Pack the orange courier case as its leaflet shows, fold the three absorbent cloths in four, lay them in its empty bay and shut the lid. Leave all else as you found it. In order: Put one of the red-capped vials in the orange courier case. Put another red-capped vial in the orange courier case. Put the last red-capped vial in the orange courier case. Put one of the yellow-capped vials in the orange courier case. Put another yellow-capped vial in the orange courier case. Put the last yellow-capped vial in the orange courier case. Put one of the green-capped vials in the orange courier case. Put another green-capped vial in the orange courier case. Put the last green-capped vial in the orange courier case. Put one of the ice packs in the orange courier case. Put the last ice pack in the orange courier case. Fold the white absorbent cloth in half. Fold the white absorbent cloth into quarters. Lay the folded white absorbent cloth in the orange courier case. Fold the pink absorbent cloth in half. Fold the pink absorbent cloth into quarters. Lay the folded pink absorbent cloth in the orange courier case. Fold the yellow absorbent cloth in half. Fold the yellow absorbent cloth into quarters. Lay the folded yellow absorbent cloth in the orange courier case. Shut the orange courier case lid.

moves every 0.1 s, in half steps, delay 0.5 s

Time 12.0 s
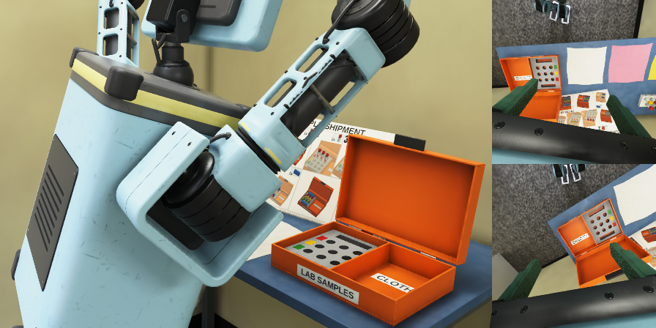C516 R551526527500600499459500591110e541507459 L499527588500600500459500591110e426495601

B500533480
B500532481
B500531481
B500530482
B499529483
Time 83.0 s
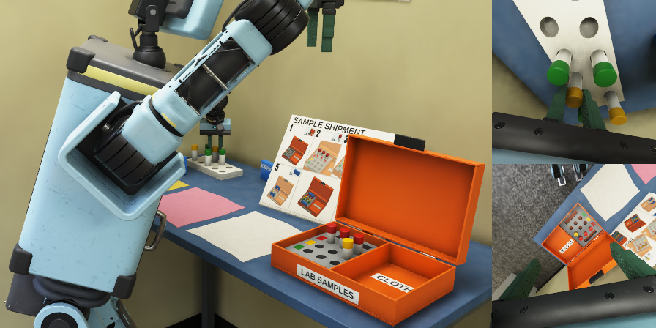C516 R536526560500600499485501599110e508507498 L472640772500597526400500498023e422566702

L501422480500502500500
L505432456500506500500e462490494
L510458424500514500500
L514482405500518500500
L512494399498520502500
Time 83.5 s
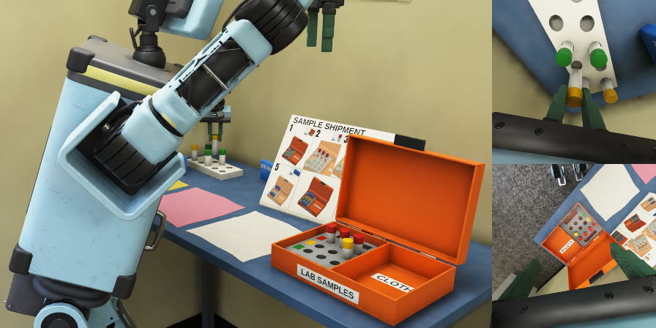C516 R536526560500600499485501599110e508507498 L472626771500596526400500498023e418562702

L512500399498518502500
L514500397498518500500
L514500397498518500500e469494488
L514500397498518500500e477498491
L516500397498518500500e482496493
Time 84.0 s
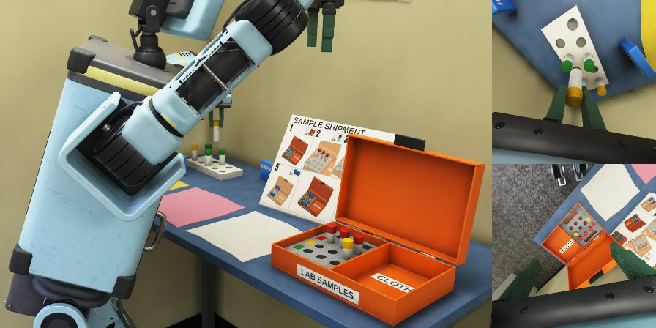C516 R536526560500600499485501599110e508507498 L474613753503596527400500509023e405558699

L514500397498518500500e490498495
L516498397498518500500e498502500
L518500397498518500500e510506505
L522500397498518502500
L526502397498520502500
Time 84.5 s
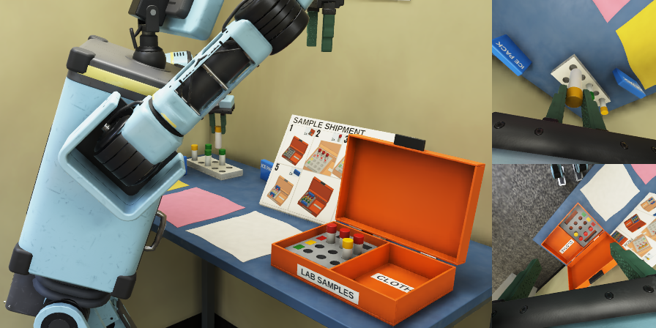C516 R536526560500600499485501599110e509507498 L478613725507596526404500526023e398556696

L530502400500522500500
L534500402500524500500
L538500404498528500500
L542500404498530500500
L546500405500530500500
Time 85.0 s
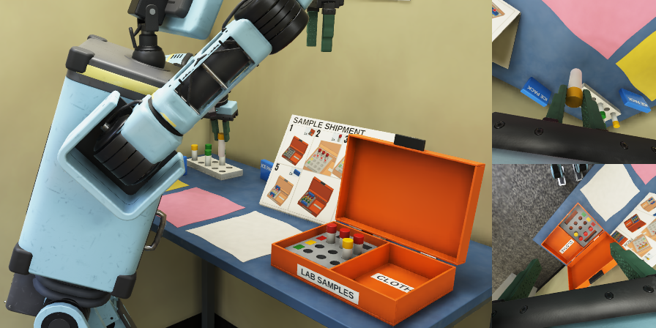C516 R536526560500600499485501599110e508507498 L482612696511596524410500543023e401557697

L548502407500532500500
L551502409500532500500
L551502409500530500500
L551502409500530500500e619526481
L553502409500530500500e618518471
